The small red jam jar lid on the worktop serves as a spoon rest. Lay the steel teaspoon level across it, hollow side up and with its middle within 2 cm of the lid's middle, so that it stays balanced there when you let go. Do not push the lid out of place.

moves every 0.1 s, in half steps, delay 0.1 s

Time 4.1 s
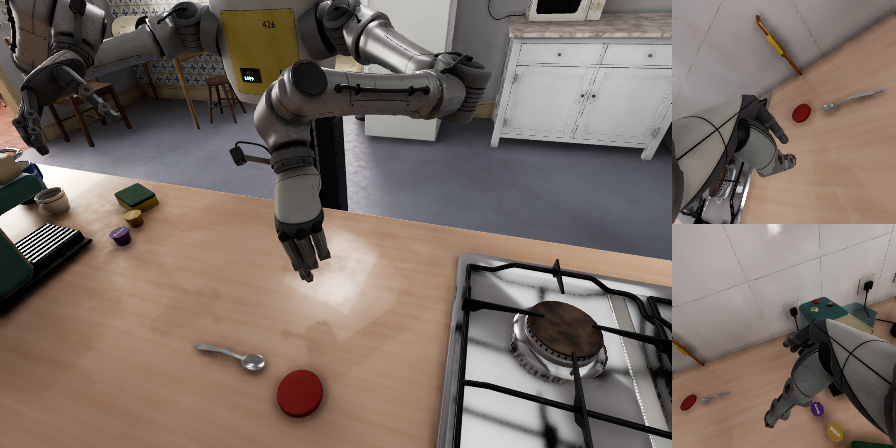C539 R384556395553567447426506433104t509490633i525612635m507613635r489613631e313555486 L481599346515598490493511599010t515468634i516431635m507453581r489456571e550557417

L457516472503528474500
L457514472503528476500
L459514474505528476500
L461514476503528476500
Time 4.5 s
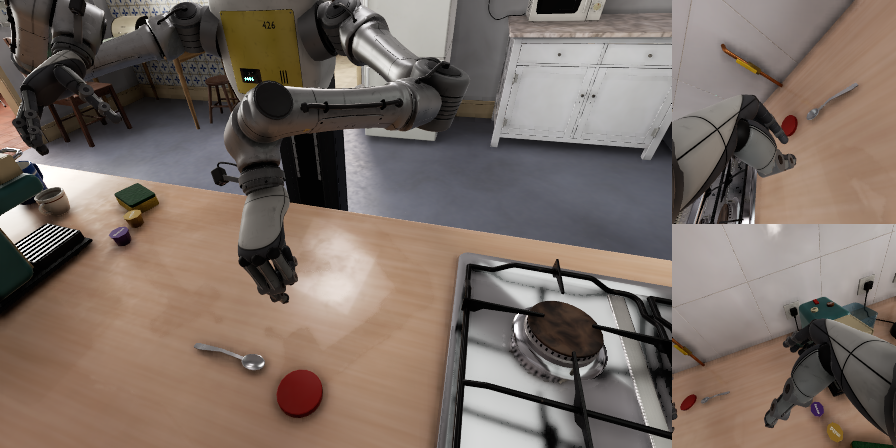C539 R384556395553567447426506433104t509490633i525612635m507613635r489613631e313555486 L472602340531594489515507599010t515468634i516431635m507453581r489456571e538558412

L467510481503524480500e455488484
L477508487501518486500e467482487
L490502494e484482493
L498500500500504498500e492492496
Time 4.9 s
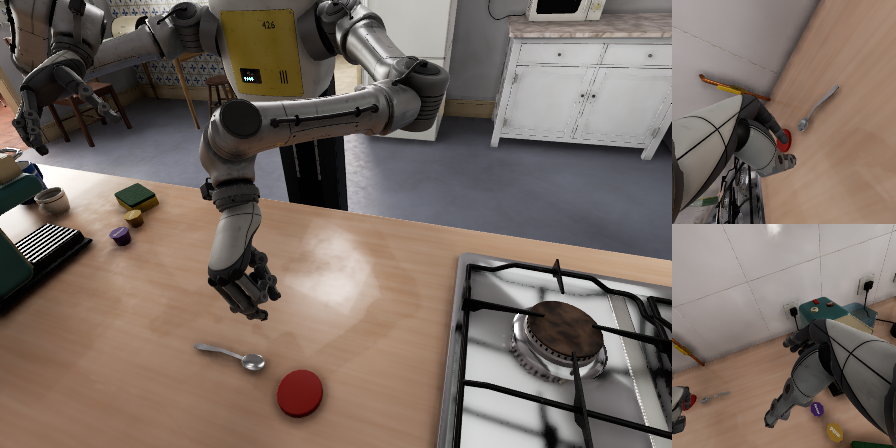C539 R384556395553567447426506433104t509490633i525612635m507613635r489613631e313555486 L466604335542590486531500595010t515468634i516431635m507453581r489456571e530555409

Le494502498
hold
hold
hold
